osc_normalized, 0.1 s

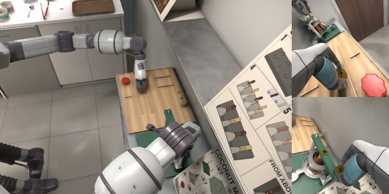R 885 -319 238, 2 1 -100, 82 57 2, 14, tips 22 34 153, 24 80 154, 9 55 78. L 818 214 34, -1 -2 -100, 0 100 -2, 25, tips 21 -26 153, 22 -89 155, 9 -54 93. Base. Camera 633 -705 1027, 16 63 -76, 98 -22 2

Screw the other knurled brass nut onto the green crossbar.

[0.001, 0.000, -0.020, 0.000, 0.000, 0.000, 1.00, 0.000, 0.000, 0.000, 0.000, 0.000, 0.000, 0.000, 0.000, 0.000, 0.000, 0.000, 0.000, 0.000, 0.000, 0.000, 0.59, 0.000, 0.000, 0.000, 0.000, 0.000, 0.000, 0.000, 0.000, 0.000, 0.000, 0.000, 0.000]
